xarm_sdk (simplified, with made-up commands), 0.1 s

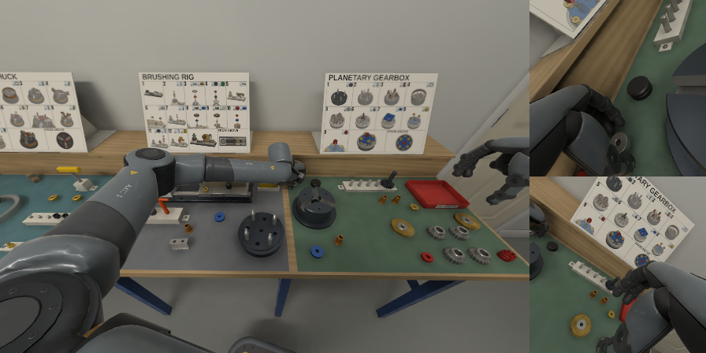R 499 -340 1144, 0 0 -100, 99 17 0, 62, tips 17 7 124, 27 86 125, 6 86 125, -13 40 67. L 685 36 876, 1 -1 -100, -90 43 -1, 39, tips 17 -18 123, 26 -74 125, 6 -74 125, -13 -40 66. Base. Head 15 42. Camera 130 21 1400, 72 19 -67, 26 -97 0
right.set_servo_cartesian([499.4, -340.4, 1144.0, -179.9, -0.1, 99.8])
right.set_gripper_position(552)
right.move_thumb(17.0, 7.3, 123.8)
right.move_index(27.1, 86.1, 125.1)
right.move_middle(5.6, 86.1, 125.2)
right.move_ring(-13.1, 40.1, 66.8)
left.set_servo_cartesian([685.1, 36.1, 876.4, -179.3, -0.2, -115.4])
left.set_gripper_position(347)
left.move_thumb(16.8, -18.4, 123.5)
left.move_index(26.0, -73.7, 124.6)
left.move_middle(5.6, -74.4, 124.7)
left.move_ring(-13.1, -40.2, 66.5)
base.move(0.0, 0.0, 0.0)
head.move(15.0, 42.0)

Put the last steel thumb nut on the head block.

right.set_servo_cartesian([500.0, -340.2, 1143.6, -179.8, -0.1, 99.8])
right.set_gripper_position(554)
right.move_thumb(16.9, 7.4, 123.8)
right.move_index(27.2, 86.5, 125.0)
right.move_middle(5.6, 86.3, 125.2)
right.move_ring(-13.1, 40.1, 66.9)
left.set_servo_cartesian([684.7, 37.2, 872.0, -179.4, -0.2, -115.3])
left.set_gripper_position(332)
left.move_thumb(17.1, -19.3, 123.5)
left.move_index(26.3, -74.1, 124.6)
left.move_middle(5.6, -74.1, 124.1)
left.move_ring(-13.3, -40.3, 66.3)
